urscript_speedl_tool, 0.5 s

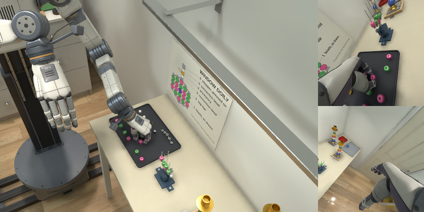R -215 601 523, 0 100 0, 47 0 -88, 96, tips 15 -12 123, 21 106 124, 4 106 125, -13 107 122, -28 104 102. L -19 1074 763, 0 100 0, -96 0 28, 5, tips 15 -32 124, 16 -60 125, 6 -44 72, -9 -40 63, -21 -39 57. Camera 1095, 4 74 67, 100 -6 0

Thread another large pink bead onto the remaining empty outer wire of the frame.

speedl(in_tool([0.000, 0.000, 0.000, 0.00, 0.00, 0.00]), a=5) # right
rq_move(0) # right
set_thumb([0.000, 0.000, 0.000]) # right
set_index([0.000, 0.000, 0.000]) # right
set_middle([0.000, 0.000, 0.000]) # right
set_ring([0.000, 0.000, 0.000]) # right
set_little([0.000, 0.000, 0.000]) # right
speedl(in_tool([0.017, -0.018, -0.078, 0.00, 0.00, 0.00]), a=5) # left
rq_move(255) # left
set_thumb([0.000, -0.003, -0.001]) # left
set_index([0.000, 0.000, 0.000]) # left
set_middle([0.000, -0.001, -0.009]) # left
set_ring([-0.002, 0.000, -0.009]) # left
set_little([-0.001, -0.001, -0.007]) # left
